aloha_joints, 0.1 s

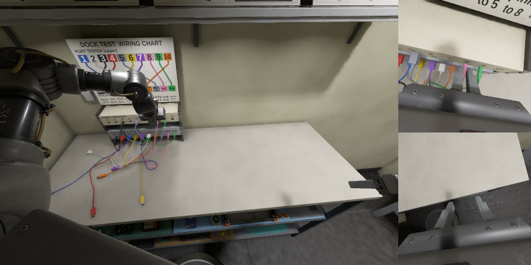R joints 128 71 -124 128 -64 -4 -55, 470 -401 245, 41 14 -90, 34 -94 1, 50. L joints 110 46 -122 104 -62 -23 -13, 620 397 197, 51 20 -83, 37 -93 0, 9. Torso joints 815. Base. Camera 126 22 656, 70 21 -68, 29 -96 0
[1.917, 0.796, -2.137, 1.808, -1.083, -0.405, -0.232, 0.08, 2.234, 1.241, -2.160, 2.233, -1.118, -0.075, -0.961, 0.46, 0.815, 0.000, 0.000, 0.000]

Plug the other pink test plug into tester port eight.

[1.909, 0.793, -2.137, 1.786, -1.066, -0.418, -0.249, 0.00, 2.229, 1.234, -2.161, 2.227, -1.114, -0.075, -0.960, 0.46, 0.815, 0.000, 0.000, -0.001]
